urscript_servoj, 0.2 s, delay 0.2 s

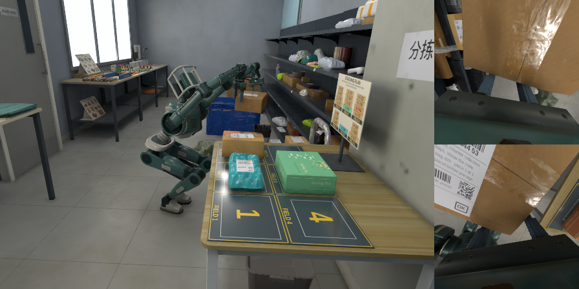R joints 139 -5 -105 43 139 -115 8, 425 15 947, -4 -3 -100, 70 -72 0, 70. L joints 138 31 -108 56 113 -112 -66, 512 285 947, 17 4 -99, -99 -2 -17, 44. Torso joints 22. Base. Camera 881 -1875 1307, -28 90 -34, 95 31 3
servoj([2.4318, -0.0876, -1.8407, 0.7585, 2.4281, -2.0151, 0.1362]) # right
rq_move(93) # right
servoj([2.4064, 0.5448, -1.8815, 0.9702, 1.9756, -1.9482, -1.1460]) # left
rq_move(153) # left
set_torso([0.022])
set_base([0.000, 0.000, 0.0000])

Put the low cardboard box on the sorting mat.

servoj([2.4343, -0.1038, -1.8362, 0.7457, 2.4277, -2.0111, 0.1232]) # right
rq_move(105) # right
servoj([2.4130, 0.5373, -1.8743, 0.9815, 1.9872, -1.9453, -1.1313]) # left
rq_move(152) # left
set_base([0.001, -0.068, 0.0017])
